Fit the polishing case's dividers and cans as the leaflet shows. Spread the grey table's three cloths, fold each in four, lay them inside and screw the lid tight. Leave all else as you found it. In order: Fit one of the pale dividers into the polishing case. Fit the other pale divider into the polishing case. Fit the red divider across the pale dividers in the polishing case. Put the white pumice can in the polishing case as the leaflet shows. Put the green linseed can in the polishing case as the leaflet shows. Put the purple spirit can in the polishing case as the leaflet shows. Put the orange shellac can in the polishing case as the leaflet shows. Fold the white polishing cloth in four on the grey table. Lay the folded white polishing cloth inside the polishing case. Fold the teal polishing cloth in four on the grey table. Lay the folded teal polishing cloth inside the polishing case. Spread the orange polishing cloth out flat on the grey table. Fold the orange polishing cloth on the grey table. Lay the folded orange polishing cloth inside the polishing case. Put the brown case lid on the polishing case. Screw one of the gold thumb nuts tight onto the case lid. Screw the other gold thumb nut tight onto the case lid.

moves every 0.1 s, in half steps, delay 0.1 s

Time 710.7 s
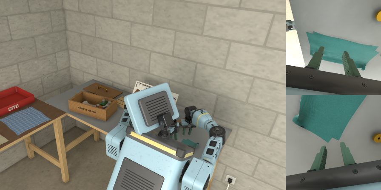C528 R600773601499600500400499491034e629715528 L572764568520597484563500578046e492726608

hold
hold
hold
R500504500
R500510502
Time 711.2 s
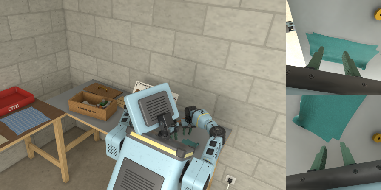C528 R600773601499600500400499491034e629716528 L572764568520597484563500578046e492726608

R500518504
R500522506500498500497
R500528506
R500530506500498498500
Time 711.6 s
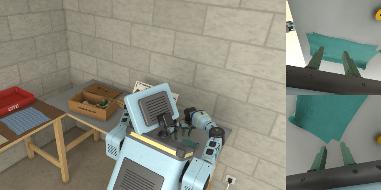C528 R600778602499600500400499490034e628719529 L572764568520597484563500578046e492726608

R500528504
R500522504
R498518502
R498514502
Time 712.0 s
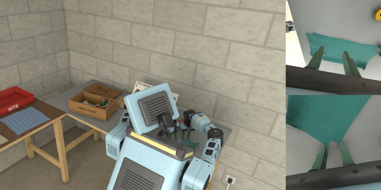C528 R600783603500600500401500490031e627722530 L572764568520597484563500578046e492726608

R500508500
R500506500500500500497
hold
R502508500
